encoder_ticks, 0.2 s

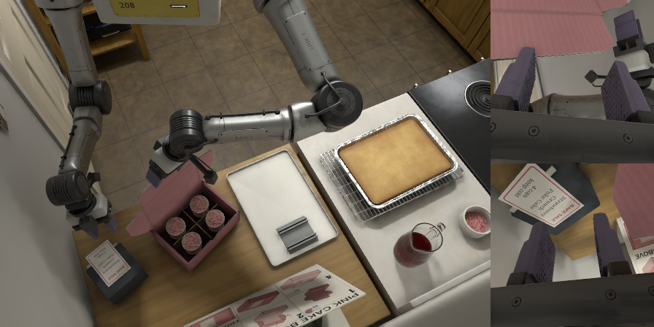R joints 15 -1 -6 93 13 -94 -7, 522 -146 191, 22 24 -95, -29 94 17, 40. L joints 63 34 -83 118 64 -67 -46, 422 27 333, 9 -42 -90, 77 -55 33, 66. Torso joints 736. Base. Camera 888 240 1242, -48 -2 -88, -3 100 0
2221,2032,1977,3111,2190,978,1970,40,2761,2435,1104,3389,2780,1280,1523,66,736,0,0,2048

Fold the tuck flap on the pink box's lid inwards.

2220,2032,1977,3110,2190,980,1970,40,2760,2412,1089,3399,2757,1275,1560,66,737,0,0,2048
